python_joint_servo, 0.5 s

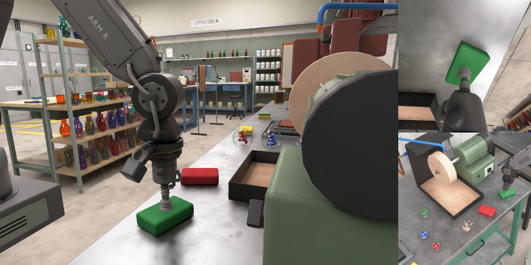R joints 78 23 2 120 -2 37 -93, 161 -390 25, 0 0 -100, -32 95 0, 0. Torso joints 461. Camera -194 -606 257, 90 38 -23, 38 -92 -2
arm.servo_j([1.356, 0.406, 0.042, 2.092, -0.027, 0.642, -1.617])
arm.gripper.move(0.000)
torso.move(0.461)

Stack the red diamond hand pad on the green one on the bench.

arm.servo_j([1.355, 0.411, 0.042, 2.093, -0.027, 0.637, -1.616])
arm.gripper.move(0.040)
